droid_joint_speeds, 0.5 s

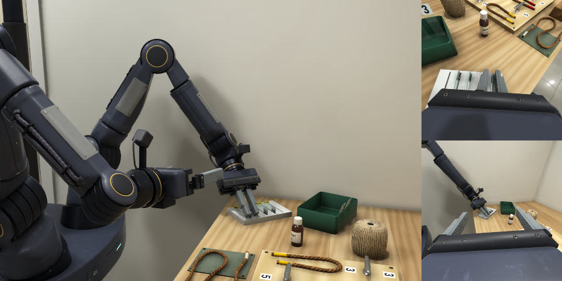R joints 11 10 -9 121 77 74 36, 427 -136 214, 39 92 -7, 92 -38 13, 110. L joints -14 33 -31 111 77 43 49, 518 145 31, 44 -62 -64, -81 -58 0, 14. Torso joints 475. Camera 622 -970 472, -18 96 -22, 98 19 0

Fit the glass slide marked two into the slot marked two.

[0.00, 0.00, 0.00, 0.00, 0.00, 0.00, 0.00, 0.00, 0.00, 0.00, 0.00, 0.00, 0.00, 0.00, 0.00, 1.00, 0.000]
